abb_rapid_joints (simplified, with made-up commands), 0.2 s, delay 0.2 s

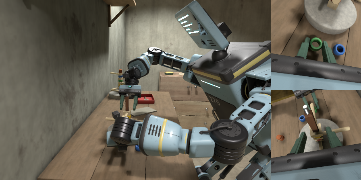R joints -35 142 61 103 129 -26 148, 573 -52 916, 24 73 -65, 95 -31 0, 53. L joints 103 34 -71 68 -62 70 -71, 624 119 814, -5 -77 -64, -100 6 1, 33. Torso joints 313. Base. Camera 705 884 1225, -17 -96 -23, -98 18 0
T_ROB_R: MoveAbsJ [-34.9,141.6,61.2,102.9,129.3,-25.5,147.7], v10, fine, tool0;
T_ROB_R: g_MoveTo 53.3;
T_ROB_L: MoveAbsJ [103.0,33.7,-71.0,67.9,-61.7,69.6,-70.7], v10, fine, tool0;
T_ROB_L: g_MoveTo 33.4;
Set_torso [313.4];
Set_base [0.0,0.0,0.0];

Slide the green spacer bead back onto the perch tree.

T_ROB_R: MoveAbsJ [-34.8,125.9,60.9,111.2,127.9,-30.5,141.1], v400, fine, tool0;
T_ROB_L: MoveAbsJ [111.7,34.7,-69.1,73.3,-60.6,74.1,-60.0], v400, fine, tool0;
T_ROB_L: g_MoveTo 25.4;
